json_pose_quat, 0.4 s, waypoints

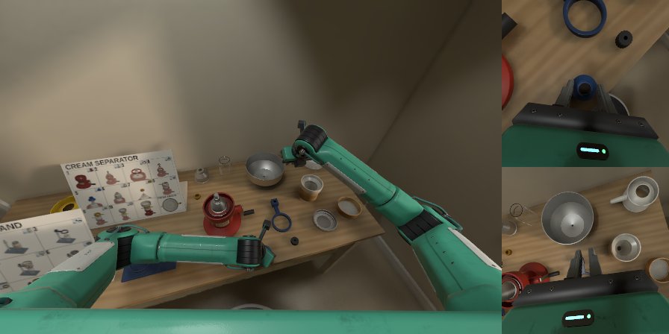R 657 -156 258, 48 8 -88, 16 -99 0, 13. L 392 -54 31, 33 -29 -90, -66 -75 0, 45. Base. Camera 136 0 763, 70 0 -72, 1 -100 0
{"right": {"position": [0.657, -0.156, 0.258], "rotation": [0.021, -0.965, -0.079, -0.248], "gripper": 0.013}, "left": {"position": [0.392, -0.054, 0.031], "rotation": [0.082, 0.911, -0.343, 0.213], "gripper": 0.045}, "base": [0.000, 0.000, 0.000]}

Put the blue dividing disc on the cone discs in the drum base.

{"left": {"position": [0.393, -0.053, 0.031], "gripper": 0.016}}
